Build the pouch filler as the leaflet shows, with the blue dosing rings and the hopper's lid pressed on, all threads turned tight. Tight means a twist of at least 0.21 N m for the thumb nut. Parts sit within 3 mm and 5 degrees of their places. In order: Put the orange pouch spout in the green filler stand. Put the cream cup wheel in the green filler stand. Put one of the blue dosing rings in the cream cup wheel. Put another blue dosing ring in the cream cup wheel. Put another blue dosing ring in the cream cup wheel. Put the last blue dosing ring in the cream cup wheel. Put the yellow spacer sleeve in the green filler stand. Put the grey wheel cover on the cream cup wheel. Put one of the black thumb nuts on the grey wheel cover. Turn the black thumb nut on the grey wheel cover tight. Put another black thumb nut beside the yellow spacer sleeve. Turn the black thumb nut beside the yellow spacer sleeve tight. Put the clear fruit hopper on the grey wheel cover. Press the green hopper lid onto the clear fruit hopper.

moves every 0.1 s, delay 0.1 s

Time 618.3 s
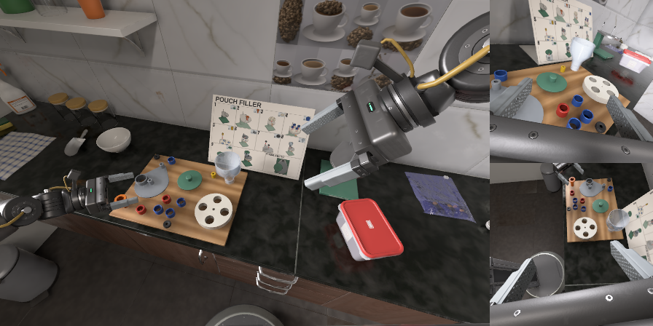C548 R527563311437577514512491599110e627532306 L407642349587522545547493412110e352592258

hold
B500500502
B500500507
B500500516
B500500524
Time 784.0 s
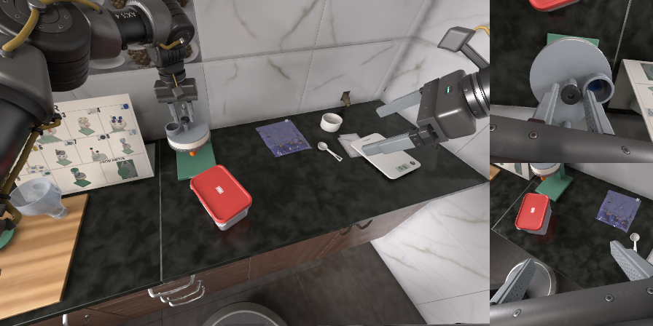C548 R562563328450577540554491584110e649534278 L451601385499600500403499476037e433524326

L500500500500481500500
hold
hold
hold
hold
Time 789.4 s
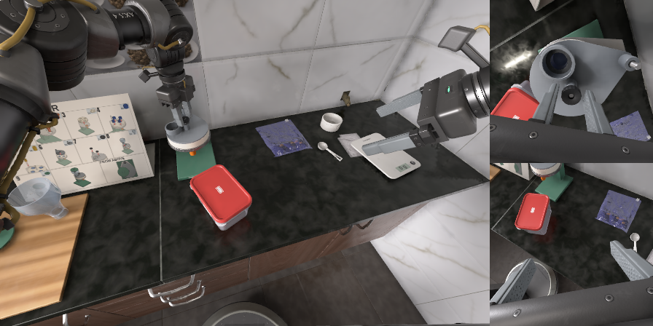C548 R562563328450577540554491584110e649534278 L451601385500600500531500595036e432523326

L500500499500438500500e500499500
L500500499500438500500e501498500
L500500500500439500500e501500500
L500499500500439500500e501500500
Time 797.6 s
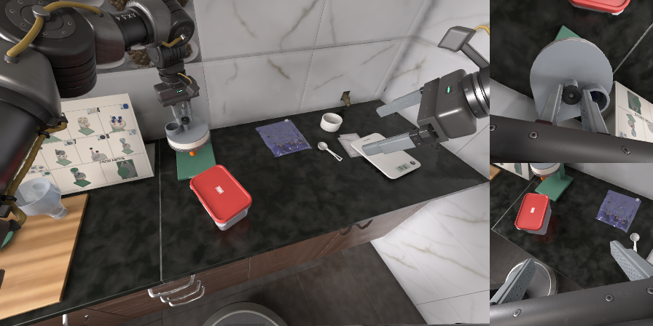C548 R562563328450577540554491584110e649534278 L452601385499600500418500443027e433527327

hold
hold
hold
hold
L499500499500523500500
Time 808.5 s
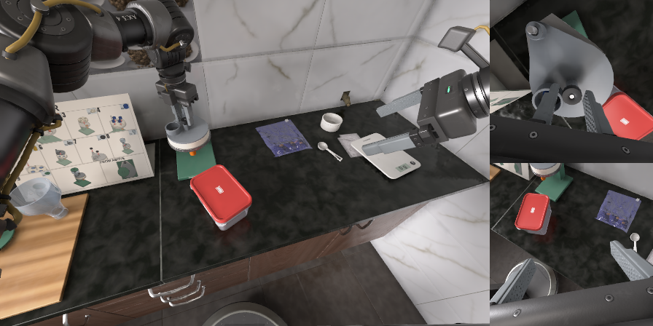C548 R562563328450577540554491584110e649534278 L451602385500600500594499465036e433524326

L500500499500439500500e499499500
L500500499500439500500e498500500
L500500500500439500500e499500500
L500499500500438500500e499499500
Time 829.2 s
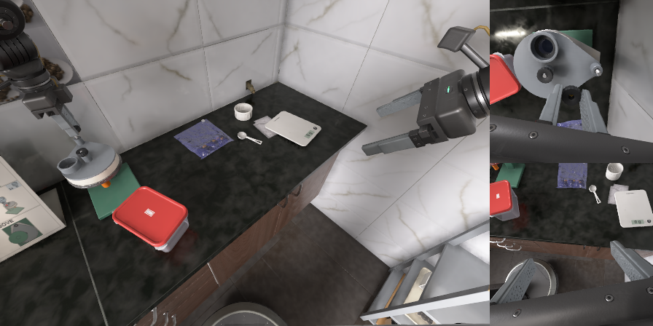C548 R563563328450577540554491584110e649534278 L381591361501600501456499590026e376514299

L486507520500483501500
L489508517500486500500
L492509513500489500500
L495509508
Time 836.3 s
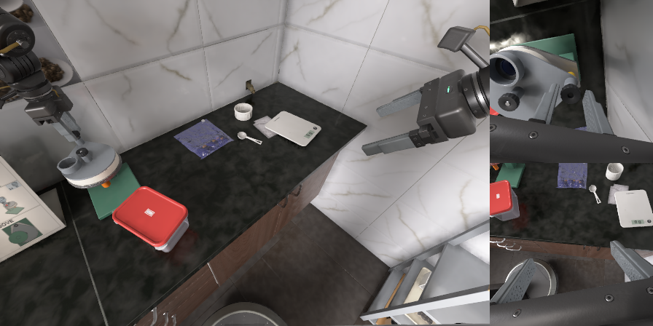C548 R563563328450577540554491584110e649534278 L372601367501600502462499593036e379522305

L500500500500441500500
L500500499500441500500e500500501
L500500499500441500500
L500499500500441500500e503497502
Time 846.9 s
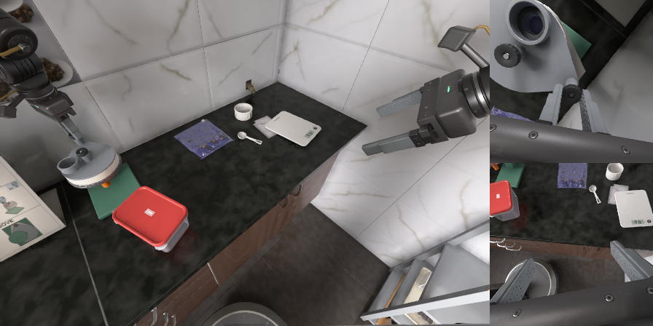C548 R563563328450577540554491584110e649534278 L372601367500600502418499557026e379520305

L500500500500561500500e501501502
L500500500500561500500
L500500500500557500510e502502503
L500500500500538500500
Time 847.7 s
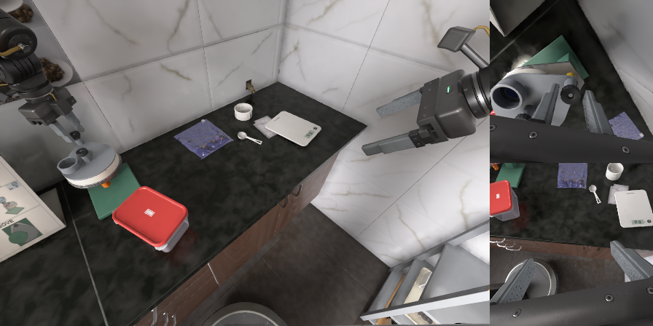C548 R563563328450577540554491584110e649534278 L372601367502600501507499600036e380521305

L499500500500440500500
L499500500500440500500e498504500
L499500499500440500500
L500499499500440500500e501498501
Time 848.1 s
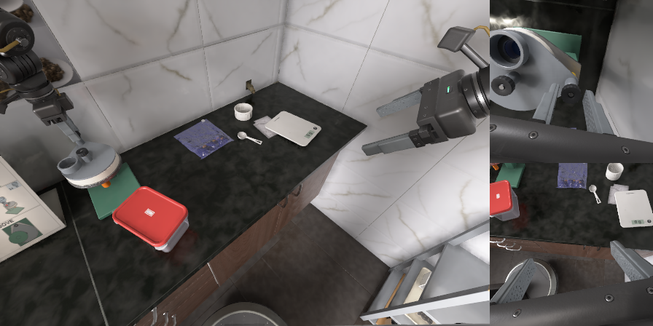C548 R563563328450577540554491584110e649534278 L372602367501600502436499577036e378525305

L500500499500440500500e502498501
L500500500500440500500
L500500500500441500500e503498502
L500500500500441499500
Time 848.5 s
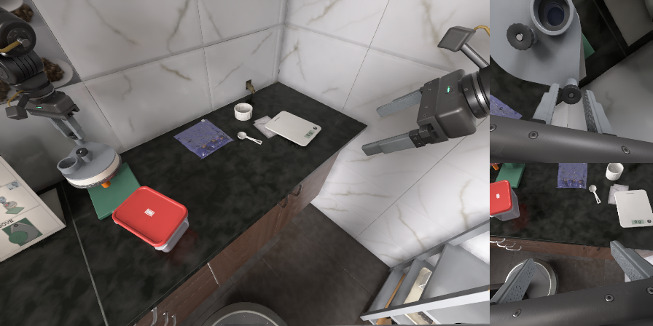C548 R563563328450577540554491584110e649534278 L372601367499600502400498509036e378524306

L500499500500440500500e504497502
L500500499500440500500
L500499499500443500479
L500500499500460500500
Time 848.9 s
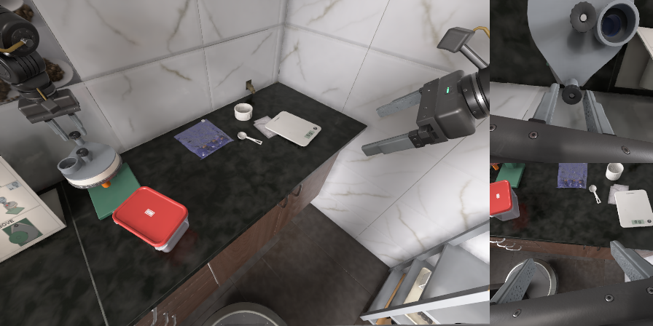C548 R563563328450577540554491584110e649534278 L372601367498600500430499429036e379525307

L499501500500481500500
L500501500500495500500
hold
hold
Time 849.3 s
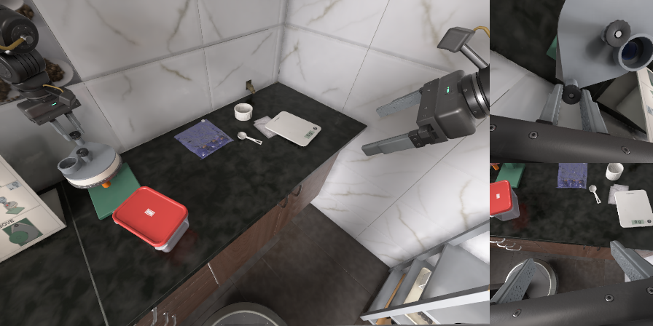C548 R563563328450577540554491584110e649534278 L372601367498600500451499413026e379526307

hold
hold
L500501500500523500500e500494498
L500501501500545500500
L500501501500560500500
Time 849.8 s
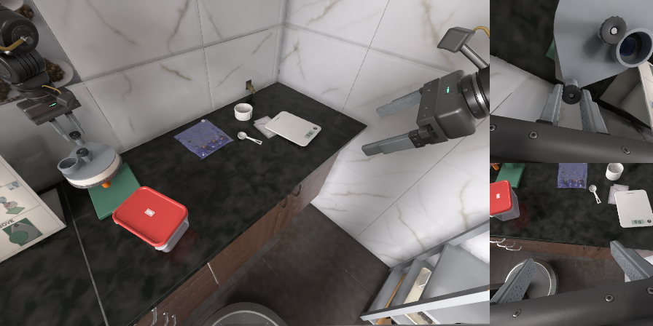C548 R563563328450577540554491584110e649534278 L372601367498600500437499422026e379526307

L500501501500562500500
L500501501500562500500e501489496
L500501501500561500500
L500501501500561500500
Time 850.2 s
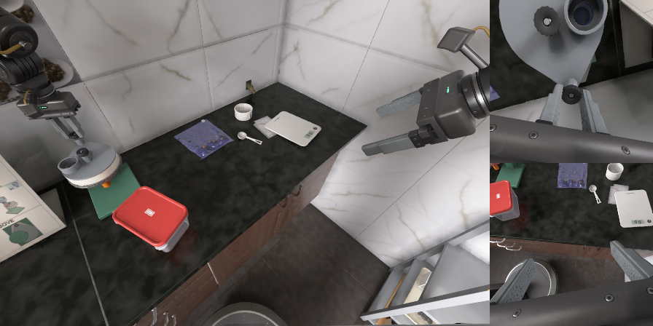C548 R563563328450577540554491584110e649534278 L372601367499600502400499492026e379522306

L500501501500561500500e500498499
L500501501500562500500e499501499
L500501501500562500500e499503500
L500501501500561500500
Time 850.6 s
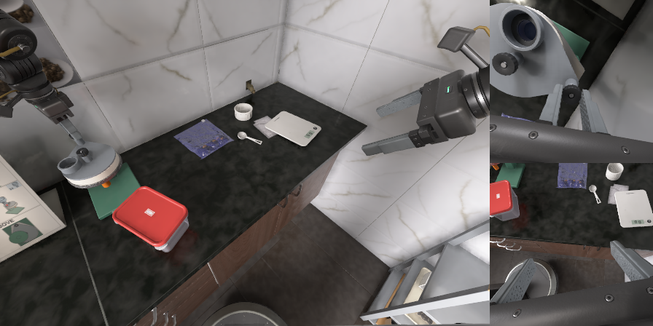C548 R563563328450577540554491584110e649534278 L372601367501600502432499573026e379520305

L500501501500561500500e502500501
L500501501500561500500e502501501
L500501501500558500510e501503501
L500501501500538500500
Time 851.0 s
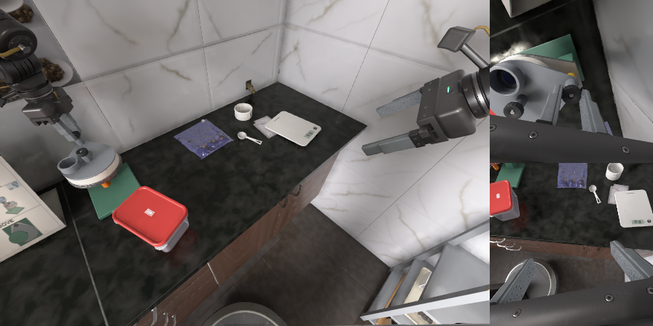C548 R563563328450577540554491584110e649534278 L372601367502600501496499600026e380520306

L500500500500512500500
L500499500500480500500
L500499500501456500500
L500500500500442500500
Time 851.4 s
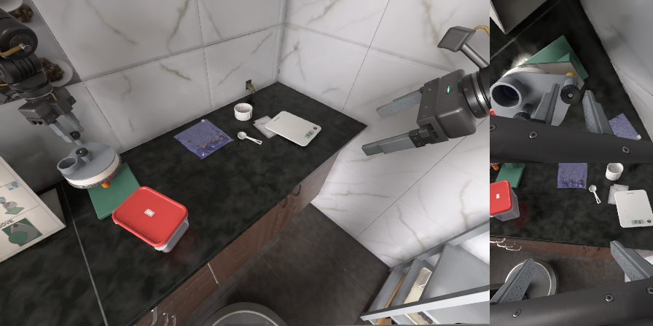C548 R563563328450577540554491584110e649534278 L372601367502600501502499600036e380521306

L499501500500438500500
L499500500500439500500e498504501
L500500500500439500500
L500499500500439500500e501498500
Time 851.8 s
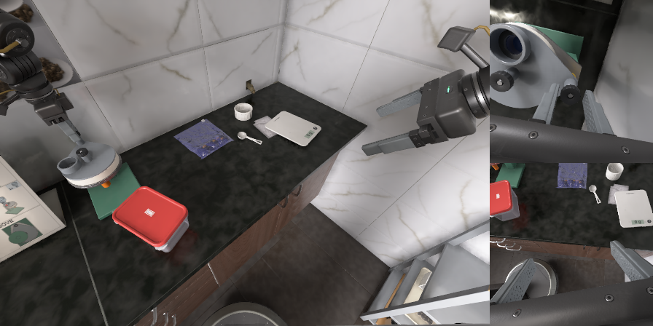C548 R563563328450577540554491584110e649534278 L372601367500600502423499564036e378524305

L500500499500439500500
L500500499500439500500e502498502
L500501499500439500500e502499502
L500500500500439500500e504498503
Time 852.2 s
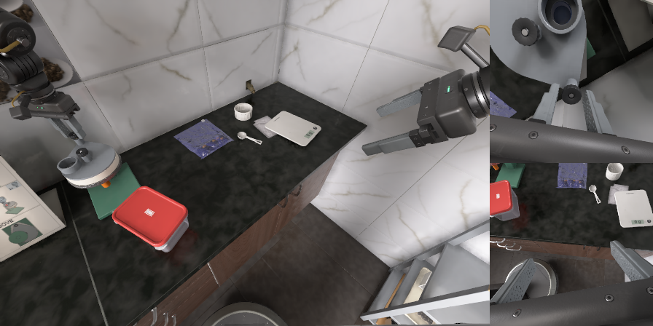C548 R563563328450577540554491584110e649534278 L372602367499600502401499489036e378524306

L500499500500439500500e504499503
L500499500500439500500
L500500499500442500479
L500501499500460500500e501504502
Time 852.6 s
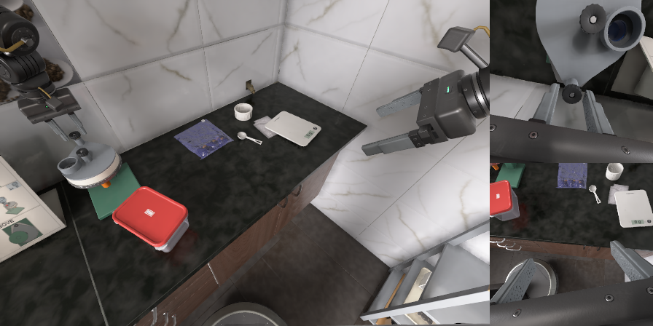C548 R562563328450577540554491584110e649534278 L372601367498600500431499428036e379525307

L499501499500480500500
hold
hold
hold
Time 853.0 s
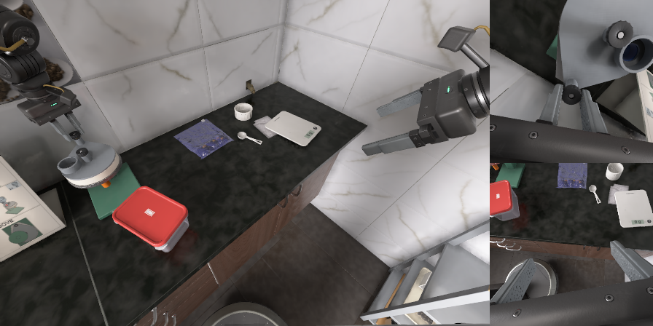C548 R563563328450577540554491584110e649534278 L372602367498600500453499412026e379525307

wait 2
L500500500500522500500
L500500500500545500500
L500500500500560500500
L500500500500561500500e500489496
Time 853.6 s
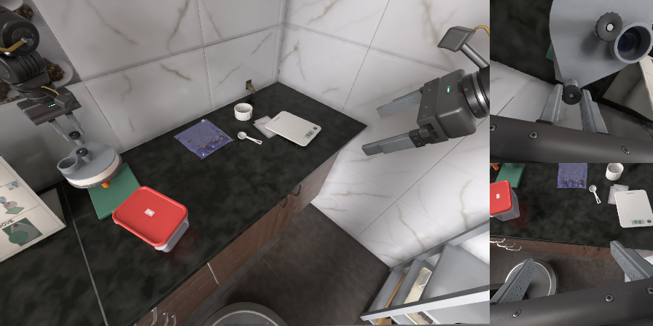C548 R563563328450577540554491584110e649534278 L372602367498600500432499427026e379525307

L500500500500560500500
L500500500500561500500
L500500500500561500500
L500500500500561500500e501498501
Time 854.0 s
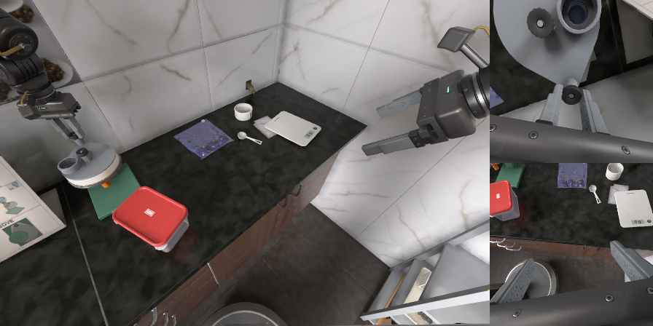C548 R562563328450577540554491584110e649534278 L372602367499600502400499499026e379521305

L500500500500561500500
L500500500500561500500e500502501
L500500500500561500500
L500500500500561500500e502501502
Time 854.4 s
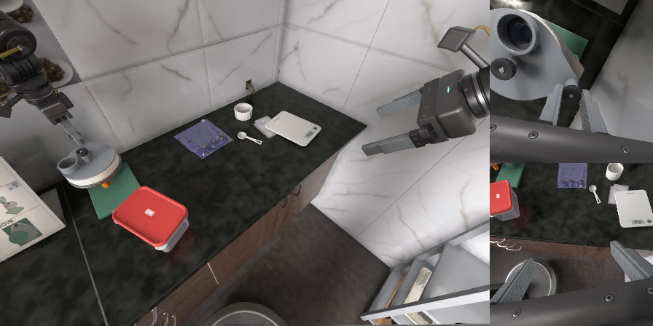C548 R563563328450577540554491584110e649534278 L372602367501600502430499571026e379520305

L500500500500562501500e503501504
L500500500500558501510
L500500500500537500500e502501502
L500500500500512500500
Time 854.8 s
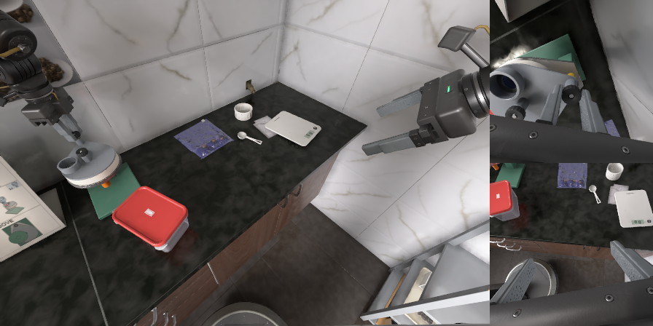C548 R563563328450577540554491584110e649534278 L372602367502600501502499600028e380520305

L500500500500480500500
L500499500500457500500
L499499500500443500500
L499500500500440500500
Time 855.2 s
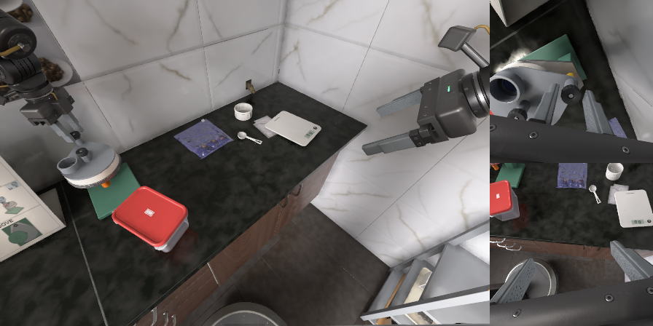C548 R563563328450577540554491584110e649534278 L372601367502600501490499599036e379522305

L500501500500440500500e498505502
L500500500500440500500
L500500500500440500500e501498501
L500500499500440500500
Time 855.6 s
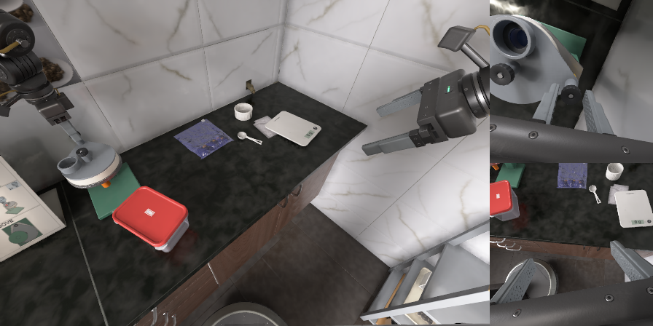C548 R563563328450577540554491584110e649534278 L372602367500600502422499563036e378525305

L500500499500440500500e502497501
L500500500500440500500e503498502
L499499500500440500500
L500499500500440500500e503502503
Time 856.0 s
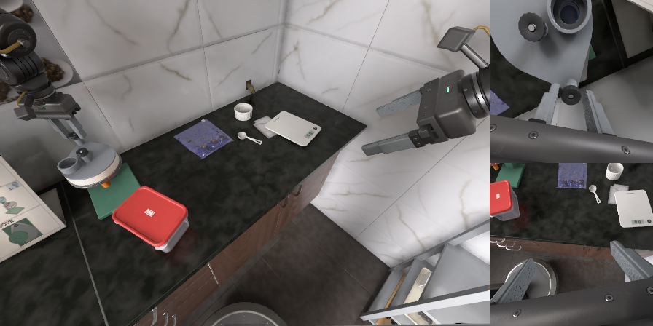C548 R563563328450577540554491584110e649534278 L372602367499600502401499489036e378524306

L500500499500441500500e503501502
L500500500500444500479
L500500500500461500500
L500500500500480500500
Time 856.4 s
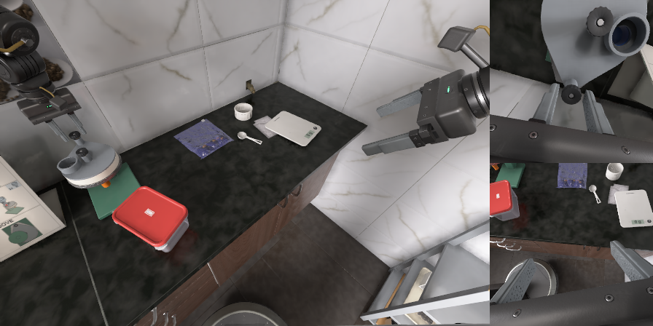C548 R563563328450577540554491584110e649534278 L372601367498600500436499423032e379525307

hold
hold
hold
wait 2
L500500500500522500500
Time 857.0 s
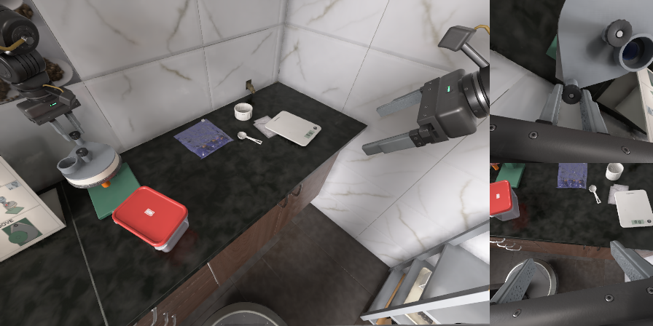C548 R563563328450577540554491584110e649534278 L372601367498600500451499413026e379526307

L500500500500544500500e499491496
L500500500500559500500
L500500500500560500500
L500500500500560500500
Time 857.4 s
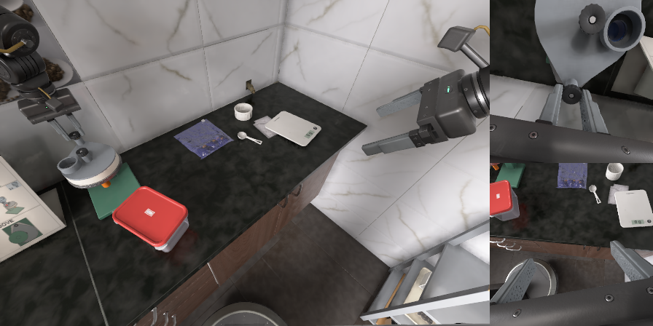C548 R562563328450577540554491584110e649534278 L372602367498600501418499443026e379523306

L500500500500561500500
L500500500500561500500
L500500500500560500500e500497499
L500500500500560500500
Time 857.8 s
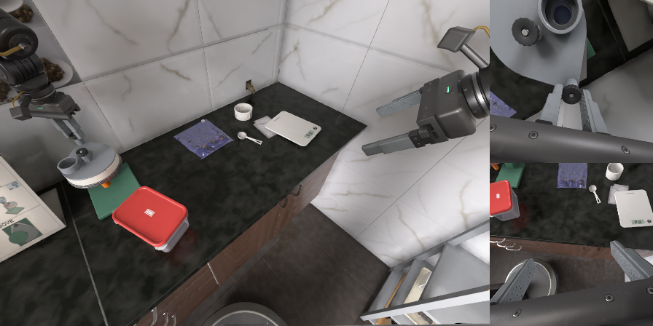C548 R563563328450577540554491584110e649534278 L372602367499600502402499520026e379521305

L500500500500560500500e500501501
L500500500500560500500e501502502
L500500500500561500500
L500500500500561500500e503501504
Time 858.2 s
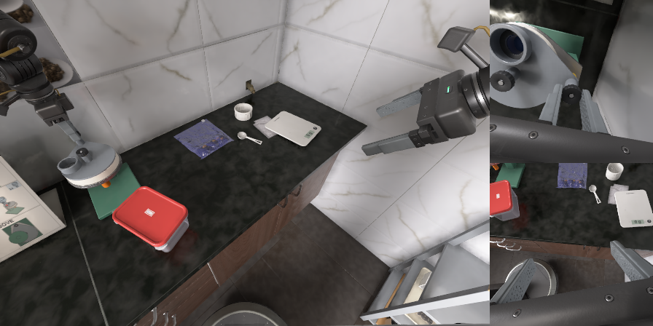C548 R563563328450577540554491584110e649534278 L372602367501600502454499589026e379520305

L500500500500557500510
L500500500500537500500
L500500500500512500500
L500500501500480500500
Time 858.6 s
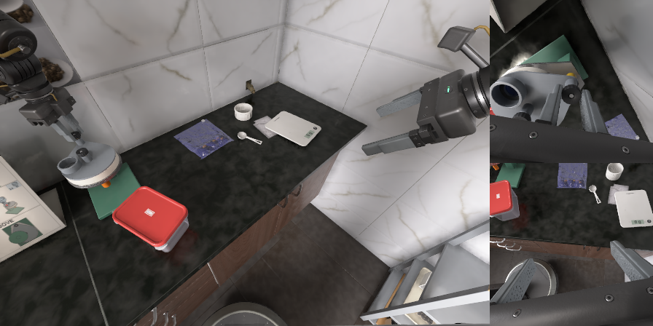C548 R562563328450577540554491584110e649534278 L372602367502600501512499599033e380520305

L500500500500457500500
L499500500500443500500
L499500499500440500500
L499500500500440500500e498507502
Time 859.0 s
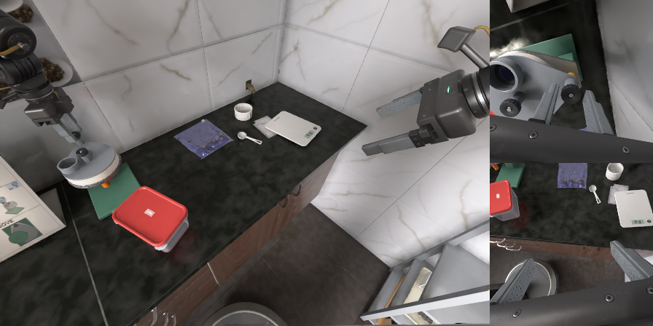C548 R563563328450577540554491584110e649534278 L372602367501600502470499595036e378522305

L500500500500441500500
L500500500500440500500e502499502
L500500499500440500500
L500499499500440500500e502497501
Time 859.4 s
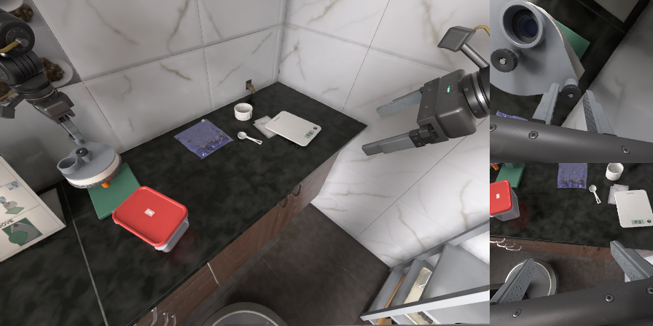C548 R563563328450577540554491584110e649534278 L372602367500600502411499545036e377525305

L500500499500440499500
L500500500500440500500e504498502
L500501500500441500500
L500500500500441500500e504499503
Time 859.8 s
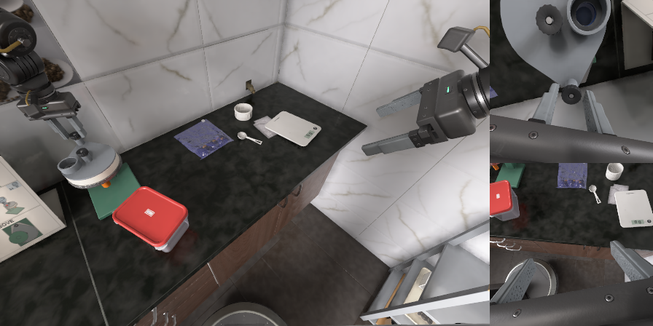C548 R563563328450577540554491584110e649534278 L372602367499600501405499469036e378525306

L500499499500444500478
L500499500500461500500
L500500500500480500500
hold
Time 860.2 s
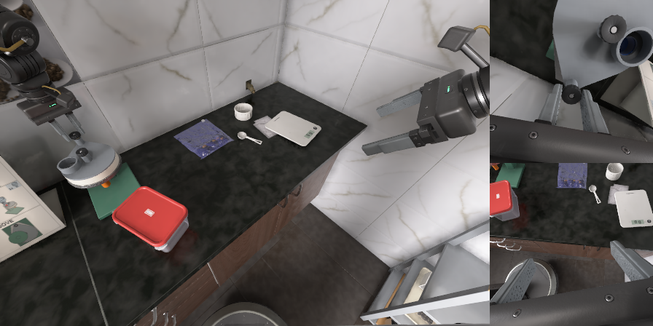C548 R563563328450577540554491584110e649534278 L372602367498600500447499415027e379525307

hold
hold
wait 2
L500501500500522500500
L500501500500544500500e499491496
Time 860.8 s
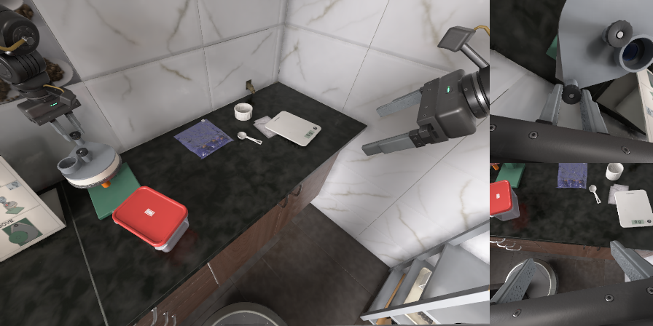C548 R563563328450577540554491584110e649534278 L372602367498600500452499412026e379526307

L500501500500559500500
L500501500500561500500
L500501501500561500500
L500501501500561500500
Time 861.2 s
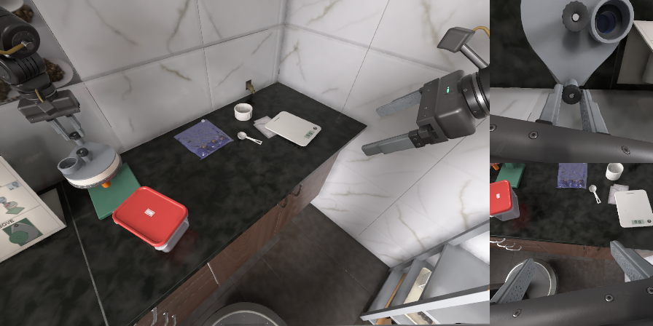C548 R562563328450577540554491584110e649534278 L372602367498600501408499460026e379523306

L500501501500560500500
L500501500500561500500e500497499
L500501500500560500500e499501500
L500501500500561500500
